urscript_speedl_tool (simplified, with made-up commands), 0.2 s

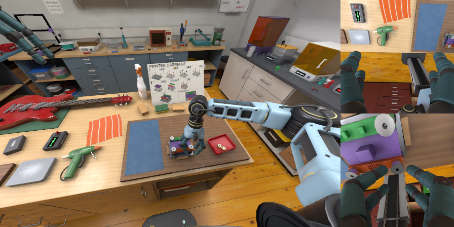R 99 491 256, -3 96 -29, 100 0 -8, 29, tips 18 -23 131, 19 23 131, -19 22 131, -19 -22 131. L -372 97 282, 0 100 0, 98 0 17, 112, tips 19 66 131, 19 -66 131, -19 -66 131, -19 66 131. Base. Head -10 45. Camera 1448, 0 71 70, 100 0 0

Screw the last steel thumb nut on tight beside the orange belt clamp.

right: speedl(in_tool([0.006, 0.030, -0.004, -0.59, -0.01, -1.97]), a=5)
right: rq_move(188)
right: set_thumb([0.000, 0.000, 0.000])
right: set_index([0.000, 0.000, 0.000])
right: set_middle([0.000, 0.000, 0.000])
right: set_ring([0.000, 0.000, 0.000])
left: speedl(in_tool([0.001, -0.002, 0.001, 0.00, 0.00, 0.00]), a=5)
left: rq_move(0)
left: set_thumb([0.000, 0.000, 0.000])
left: set_index([0.000, 0.000, 0.000])
left: set_middle([0.000, 0.000, 0.000])
left: set_ring([0.000, 0.000, 0.000])
set_base([0.000, 0.000, 0.00])
set_head([0.00, 0.00])
